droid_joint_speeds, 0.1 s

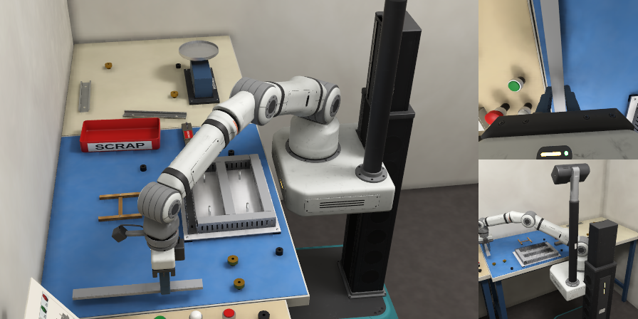R joints -52 59 45 0 76 52, 508 578 900, 1 0 -100, 1 -100 0, 24. Torso joints 431. Base. Camera 469 1637 1959, -9 -82 -57, -99 11 0

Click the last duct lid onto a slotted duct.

[0.09, -0.64, 0.90, 0.00, -0.26, 0.68, 1.00, 0.000, 0.000, 0.000, 0.00]
